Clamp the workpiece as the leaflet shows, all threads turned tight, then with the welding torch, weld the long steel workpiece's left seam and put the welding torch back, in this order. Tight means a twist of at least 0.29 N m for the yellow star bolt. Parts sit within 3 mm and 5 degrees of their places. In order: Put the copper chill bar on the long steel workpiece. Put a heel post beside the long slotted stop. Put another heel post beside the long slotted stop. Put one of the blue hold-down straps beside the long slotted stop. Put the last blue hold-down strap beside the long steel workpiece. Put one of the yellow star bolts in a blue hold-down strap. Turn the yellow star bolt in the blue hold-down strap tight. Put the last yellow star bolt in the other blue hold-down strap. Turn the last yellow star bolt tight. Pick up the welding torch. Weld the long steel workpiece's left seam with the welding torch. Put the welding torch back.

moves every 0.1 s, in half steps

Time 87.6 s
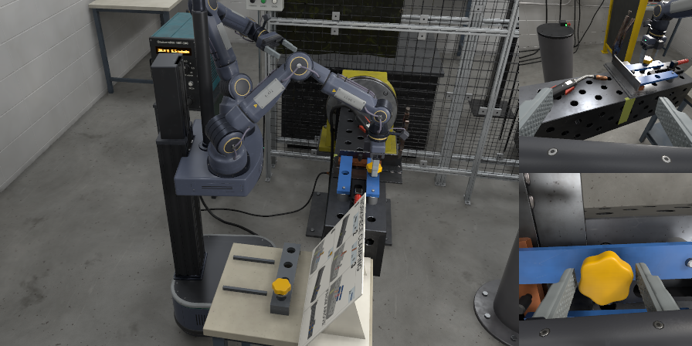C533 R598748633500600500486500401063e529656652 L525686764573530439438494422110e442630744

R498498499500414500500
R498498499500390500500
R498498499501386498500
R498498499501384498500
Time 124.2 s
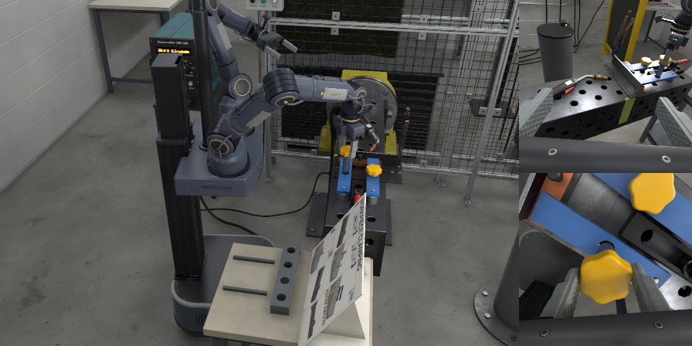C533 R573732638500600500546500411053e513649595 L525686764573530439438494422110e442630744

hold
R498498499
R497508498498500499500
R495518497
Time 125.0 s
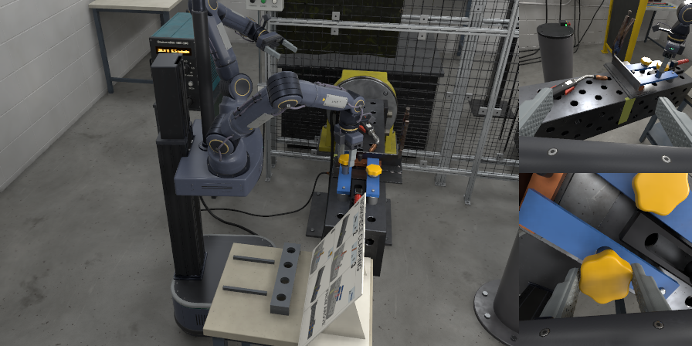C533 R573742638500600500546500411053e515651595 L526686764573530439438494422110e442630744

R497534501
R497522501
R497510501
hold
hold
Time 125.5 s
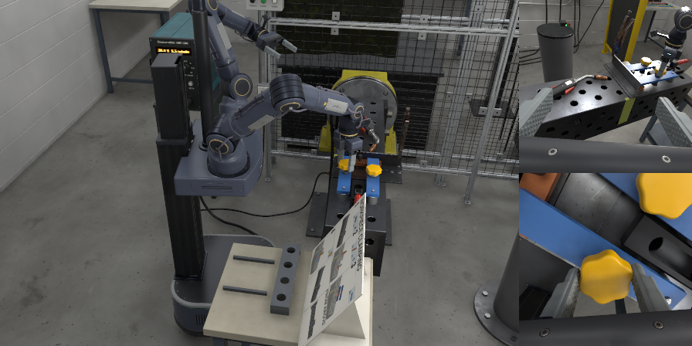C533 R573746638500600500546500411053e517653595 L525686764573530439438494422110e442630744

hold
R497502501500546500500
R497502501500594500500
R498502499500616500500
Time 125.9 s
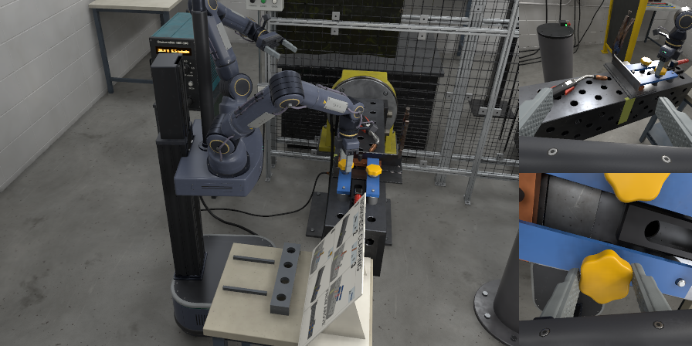C533 R573746638500600500507500400053e517652597 L525686764573530439438494422110e442630744

R498502499500616500500
R498502499500618500500
R497502498500618500500
R497502498501618498500
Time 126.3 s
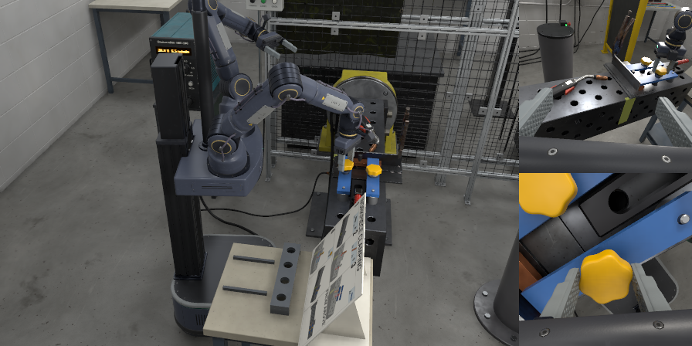C533 R573747638500600500432500427053e516648602 L525686764573530439438494422110e442630744

R497502498501618498500
R497502498501620498500
R497502498501618498500
R497502498499618497500
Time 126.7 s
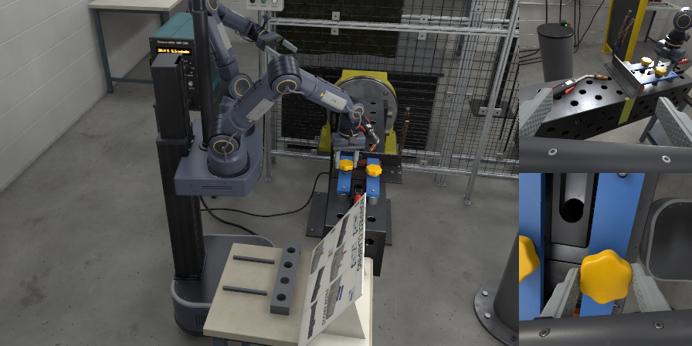C533 R573747638500600500400500493053e515645608 L526686764573530439438494422110e442630744

R495502497498616499500
R495502497498618499500
R495502497498618499500
R495502497498616499500
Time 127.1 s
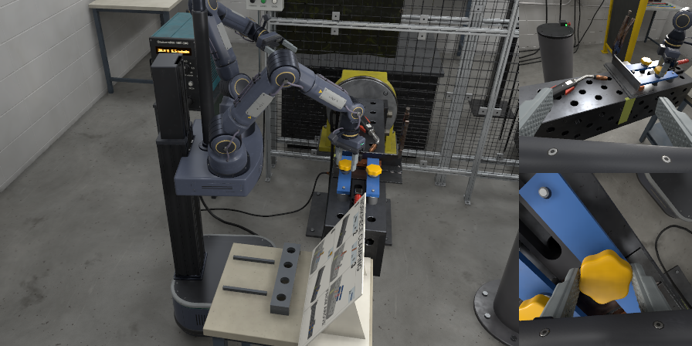C533 R574747638500600500434500575053e515642614 L526686764573530439438494422110e442630744

R495502497498620499500
R494502498498618499500
R494502498498616499500
R494502498498618499500
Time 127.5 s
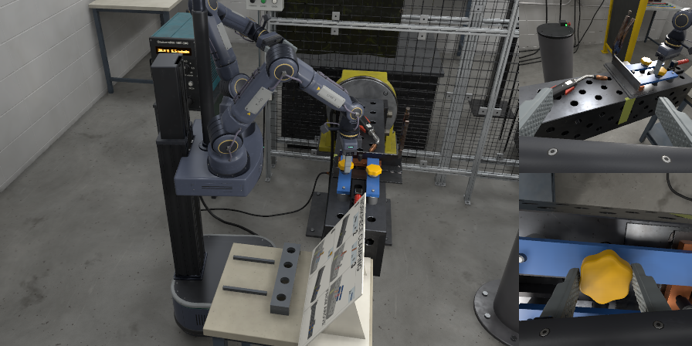C533 R574747638500600500512500599053e514640620 L526686764573530439438494422110e442630744

R494502498498618499500
R494502498500618500500
R493502500500618500500
R493502500500618500500
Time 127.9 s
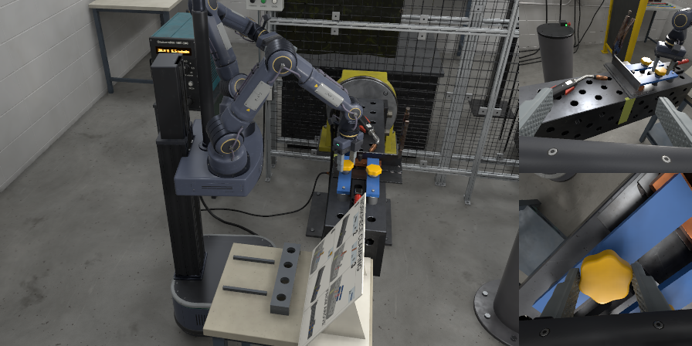C533 R574747638500600500575500566053e513639627 L525686764573530439438494422110e442630744

R493502500500618500500
R494502501500618500500
R494502501500616500500
R494502501500618500500
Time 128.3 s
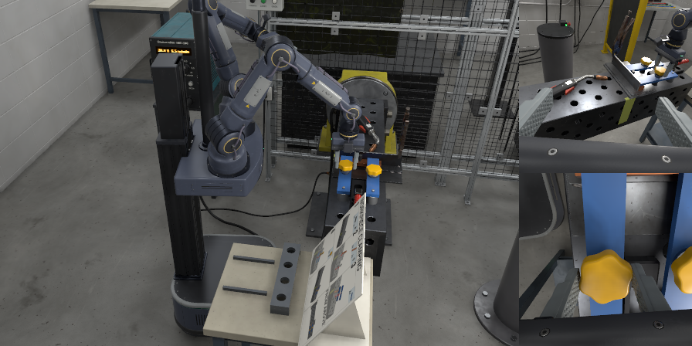C533 R573747638500600500598500479053e513638636 L525686764573530439438494422110e442630744

R494502501500618500500
R494502501500618500500
R497502501500618500500
R497502501500616500500
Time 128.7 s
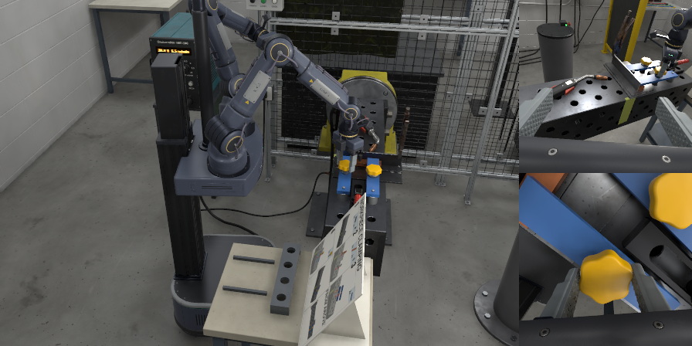C533 R573747638500600500549500413053e513639646 L525686764573530439438494422110e442630744

R497502501500608500500
R497502501500570500500
R497502501500530500500
hold
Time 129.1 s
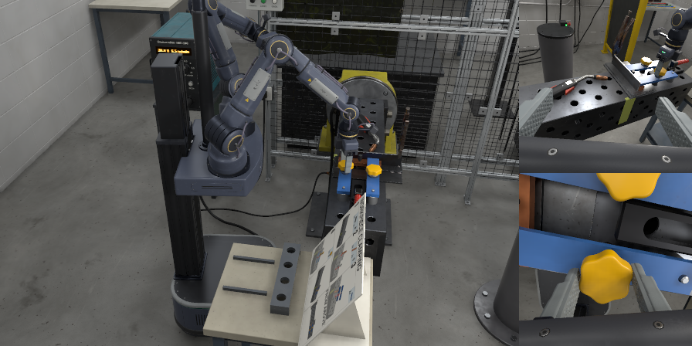C533 R573747638500600500510500401053e513641652 L525686764573530439438494422110e442630744

hold
R498502499500500500510
hold
hold
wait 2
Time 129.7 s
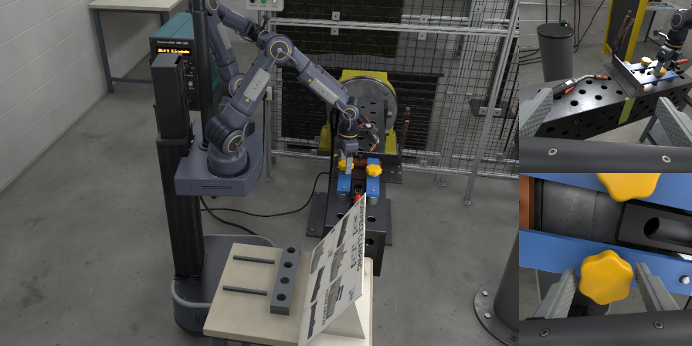C533 R573748638500600500510500400063e513641653 L525686764573530439438493422110e442630744

hold
R496500499500492500500
R497500498500454500500
R498498499500412500500
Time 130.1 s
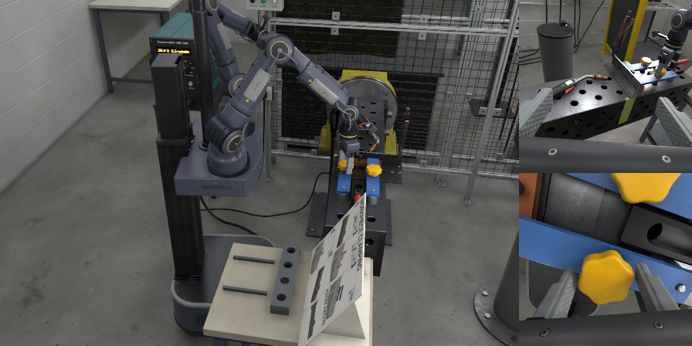C533 R573748638500600499530500405063e513641651 L525686764573530439438494422110e442630744

R500498500500388500500
R498498499500382500500
R498498499500382500500
R498498499500386500500
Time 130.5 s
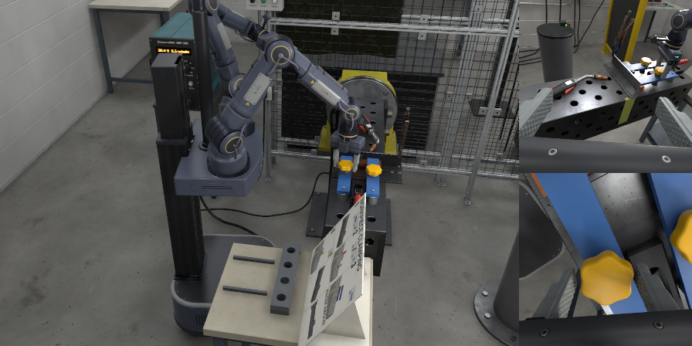C533 R573748638500600499591500460063e513639642 L525686764573530439438494422110e442630744

R498498499500384500500
R498500499500386500500
R498500499502384501500
R498500499500382500500
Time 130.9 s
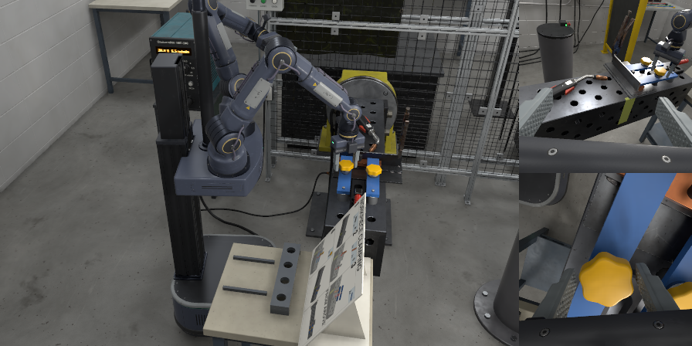C533 R573748638500600500595500530063e513639632 L525686764573530439438494422110e442630744

R498498499500384500500
R497498501500386500500
R498498499499386502500
R498498499499384502500
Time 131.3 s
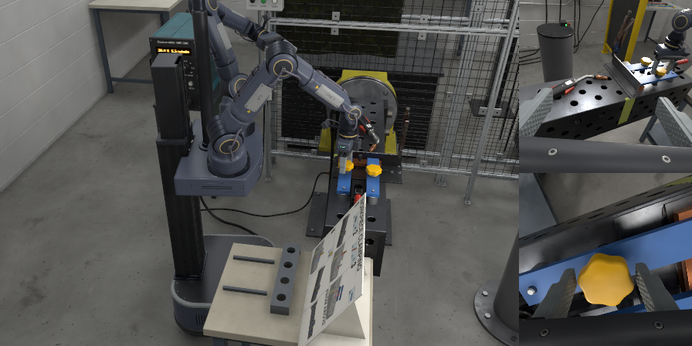C533 R573748638500600499532501595063e514639624 L525686764573530439438494422110e442630744

R498498499500382500500
R498500499500384500500
R498500499500384500500
R498500499500384500500
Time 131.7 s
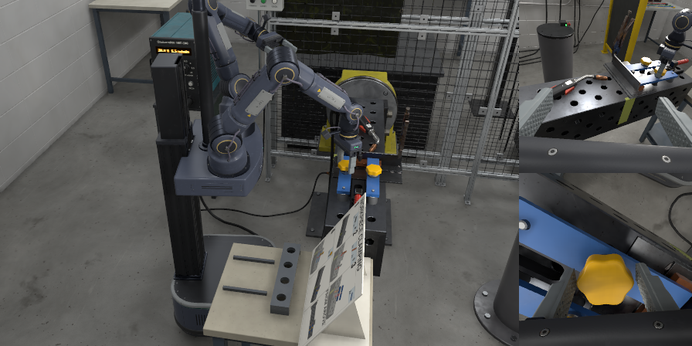C533 R573748638500600500451501587063e515641617 L525686764573530439438494422110e442630744

R498498499500386500500
R497498501499382502500
R499498502500384500500
R497500501500386500500
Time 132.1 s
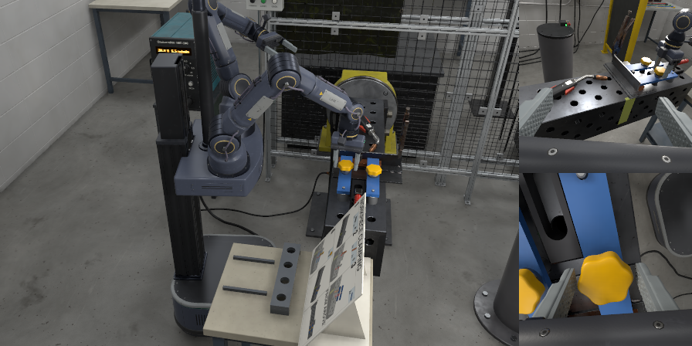C533 R573748638500600500402500521063e515644611 L525686764573530439438494422110e442630744

R498500499500384500500
R498500499500384500500
R498498499500384500500
R497498501500384500500
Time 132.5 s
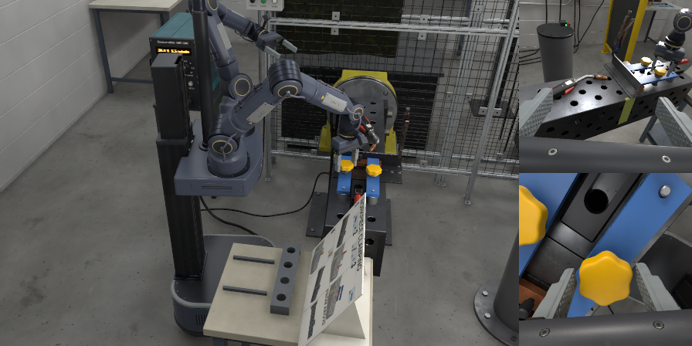C533 R573748638500600500419500441063e516647605 L525686764573530439438494422110e442630744

R498498499500386500500
R498500499500386500500
R498500499500384500500
R497500501500394500500
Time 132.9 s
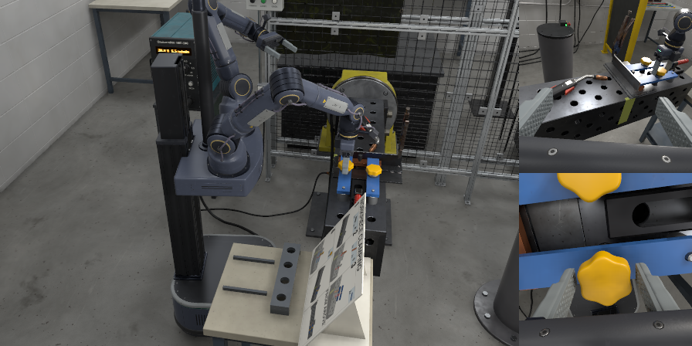C533 R573748638500600500489500401063e517650599 L525686764573530439438494422110e442630744

R497498501500430500500
hold
hold
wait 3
R498498499
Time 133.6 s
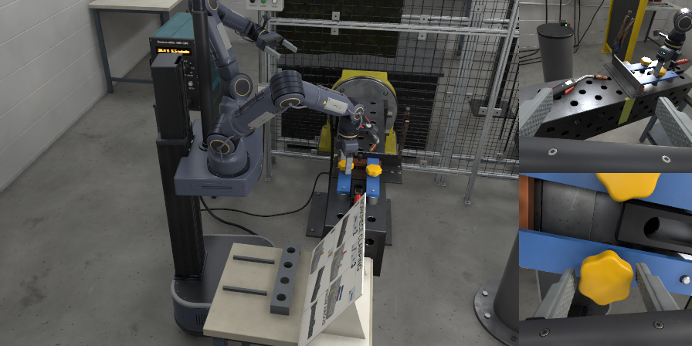C533 R573748638500600500509500400063e517652598 L525686764573530439438494422110e442630744

R497498498
hold
R498500499
hold
R498500499500500500460
R497498501500500500460
R497498501500500500460
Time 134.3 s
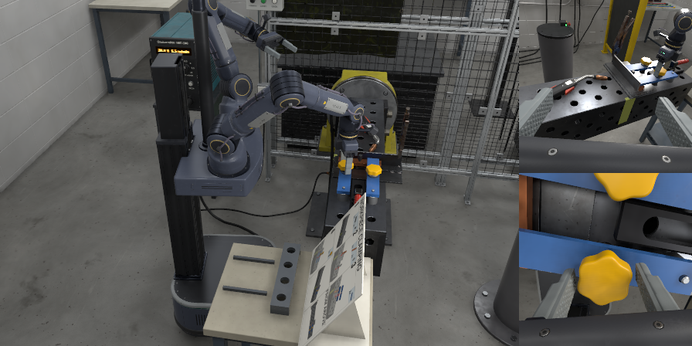C533 R573748638500600500509500400063e517652598 L525686764573530439438494422110e442630744

hold
hold
R498498499500500500460
R498498499500506500490
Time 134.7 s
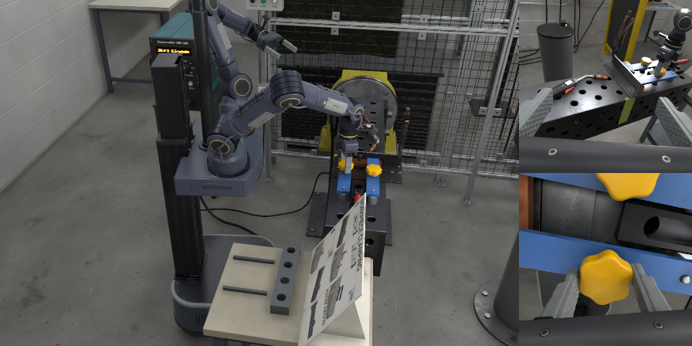C533 R573748638500600500509500400053e517652598 L525686764573530439438494422110e442630744

R498498499498546499490
R498498499498590499490
R498500499500610500500
R499500497500616500500
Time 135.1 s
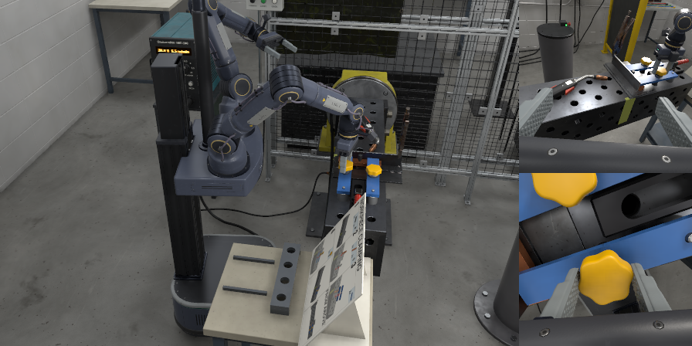C533 R573748638500600500449500414053e517649601 L525686764573530439438494422110e442630744

R498500496498614499500
R498500496498616499500
R498500496498618499500
R498500496498616499500
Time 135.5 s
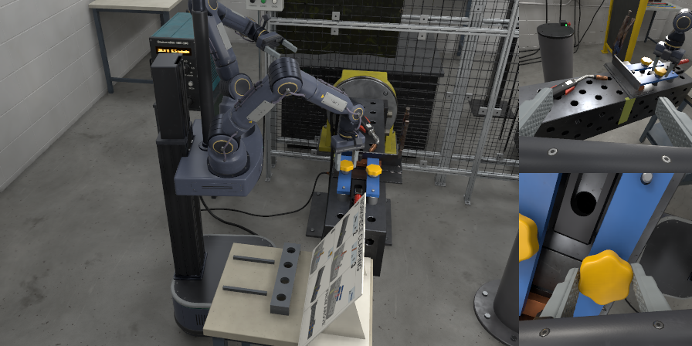C533 R573748638500600500402500480053e516646607 L526686764573530439438494422110e442630744

R496500495498618499500
R496500495498618499500
R496500495498614499500
R495500497498616499500
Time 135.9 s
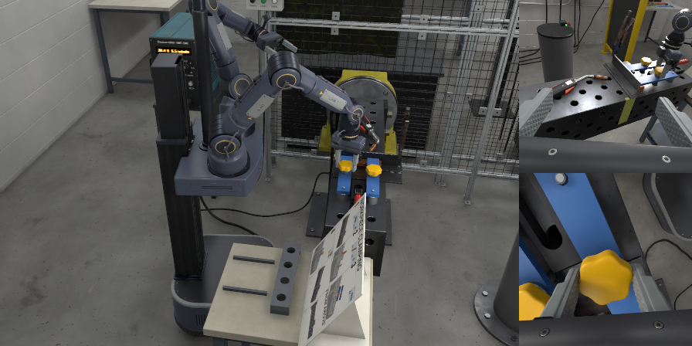C533 R574748638500600500419500559053e515643613 L526686764573530439438494422110e442630744

R493500496498618499500
R493500496498618499500
R493500496498616499500
R492500497498618499500
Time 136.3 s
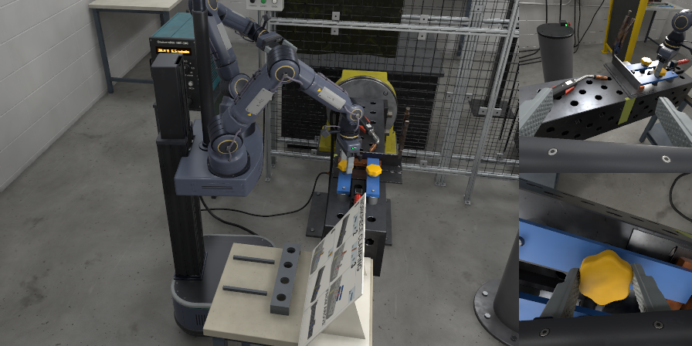C533 R574748638500600500491500600053e515641619 L526686764573530439438494422110e442630744

R492500497500618500500
R492500497500614500500
R494500498500616500500
R493500500500618500500
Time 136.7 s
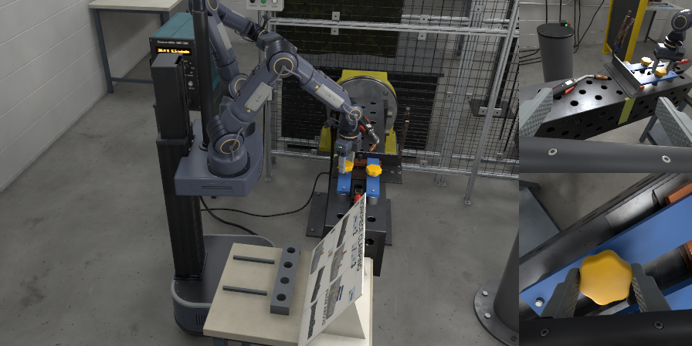C533 R574748638500600500567500574053e514639626 L525686764573530439438494422110e442630744

R493500500500616500500
R493500500500618500500
R494500501500616500500
R494500501500616500500
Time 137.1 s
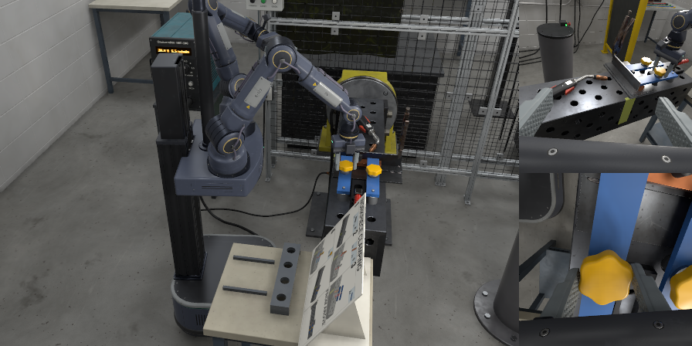C533 R573748638500600500600500498053e514639635 L525686764573530439438494422110e442630744

R494500501500616500500
R494500501500614500500
R497500501500618500500
R497500501500616500500
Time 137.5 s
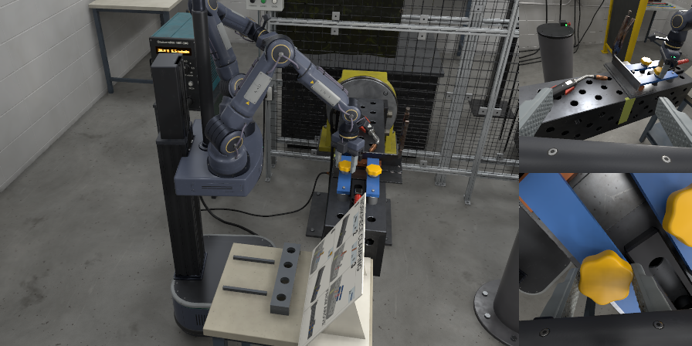C533 R573748638500600500566500424053e513639644 L525686764573530439438494422110e442630744

R497500501500616500500
R497500501500606500500
R498500499500568500500
R498498499498528499500
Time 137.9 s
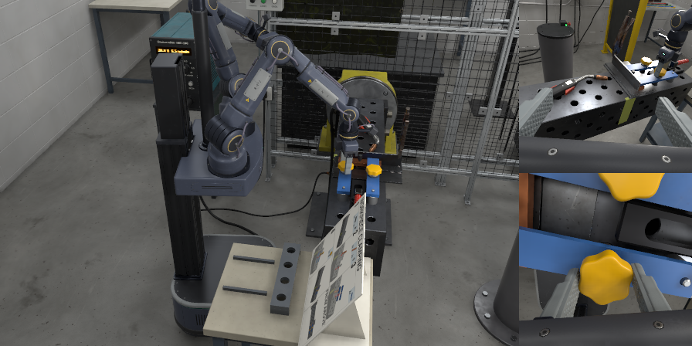C533 R573748638500600500512500401053e513642653 L525686764573530439438494422110e442630744

hold
hold
R498498499500498500510
hold
hold
